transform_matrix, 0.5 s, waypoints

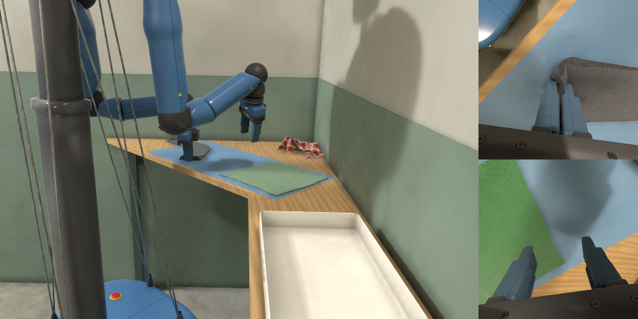R 437 -228 933, 19 24 -95, 27 92 28, 59. L 363 12 815, 19 11 -98, 83 51 22, 7. Base. Camera -634 -1099 1241, 73 62 -28, 65 -76 2
right matrix: -0.943 0.274 0.187 0.437 0.314 0.919 0.239 -0.228 -0.106 0.284 -0.953 0.933; gripper: 0.059
left matrix: -0.518 0.834 0.188 0.363 0.855 0.506 0.113 0.012 -0.001 0.220 -0.976 0.815; gripper: 0.007
base: 0.000 0.000 0.000

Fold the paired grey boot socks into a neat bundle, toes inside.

right matrix: -0.944 0.274 0.185 0.438 0.314 0.919 0.239 -0.227 -0.105 0.283 -0.953 0.932
left matrix: -0.594 0.803 0.048 0.376 0.804 0.594 0.015 0.026 -0.017 0.048 -0.999 0.850
